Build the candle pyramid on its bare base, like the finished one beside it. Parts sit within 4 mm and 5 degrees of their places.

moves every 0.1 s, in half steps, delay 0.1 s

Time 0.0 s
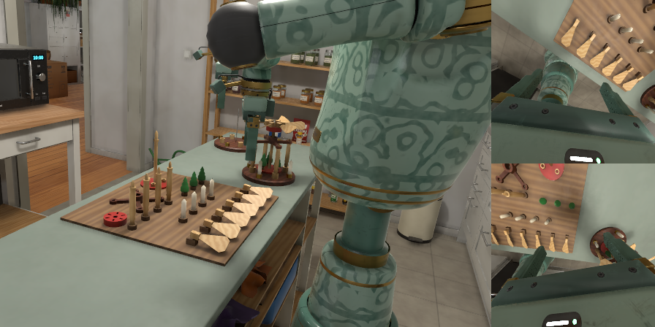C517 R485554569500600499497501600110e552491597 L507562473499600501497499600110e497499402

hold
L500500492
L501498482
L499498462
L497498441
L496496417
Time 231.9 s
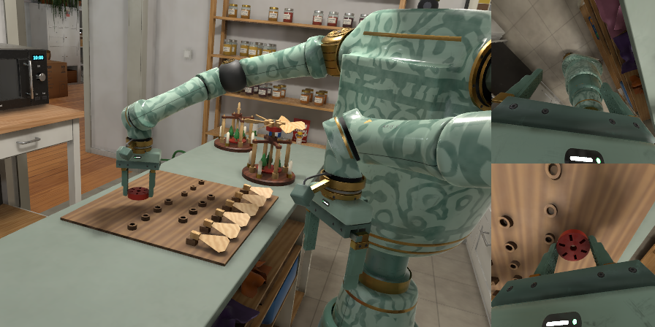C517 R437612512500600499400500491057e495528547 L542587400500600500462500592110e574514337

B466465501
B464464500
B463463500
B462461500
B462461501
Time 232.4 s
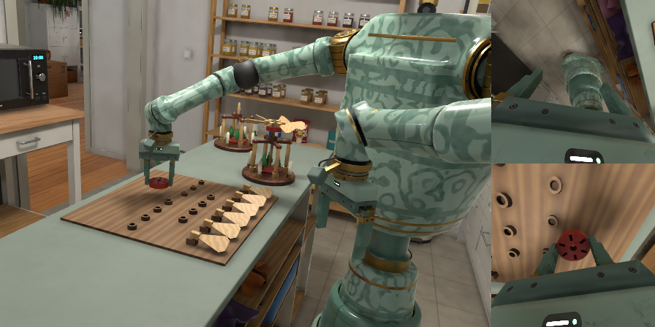C517 R447612536500600499400500491057e504528571 L552587423500600500462500592110e583514361

B462461501
B461460500
B461460500
B462461500
B463462500
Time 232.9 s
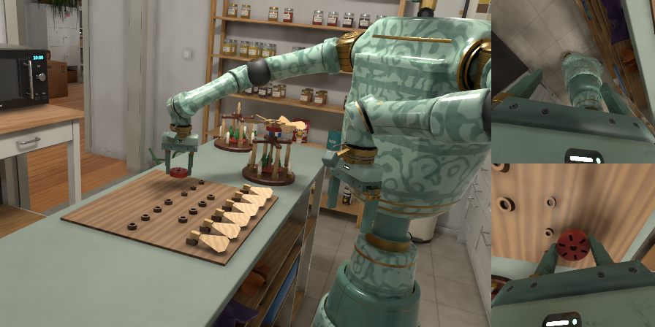C517 R458612562500600499400500491057e515528598 L563586450500600500462500592110e594514387

B463463500
B464464501
B466465501
B468467500
B469469500
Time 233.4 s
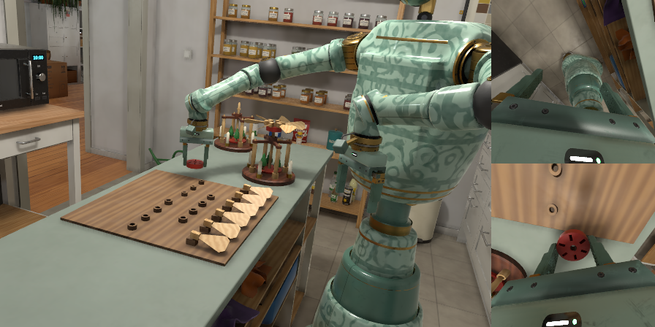C517 R468611587500600499400500491057e525528622 L573586475500600500462500592110e605514412

B471471500
B474473501
B476475500
B478478500
B481481500
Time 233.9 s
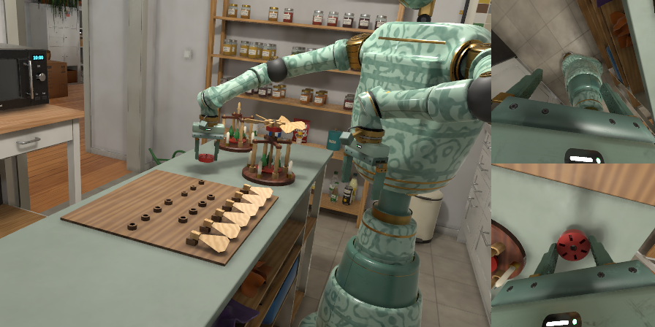C517 R475611606500600499400500491057e532528642 L581586494500600500462500592110e612514431

B484484500
B487486500
B490489500
B493493500
B496496500
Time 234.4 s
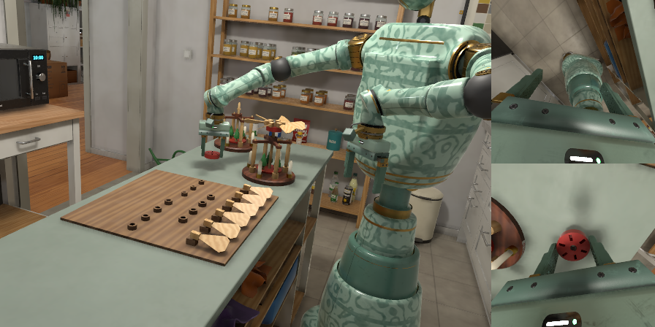C517 R479612617500600499400500491057e536528652 L585586505500600500462500592110e617514442

hold
hold
hold
hold
hold
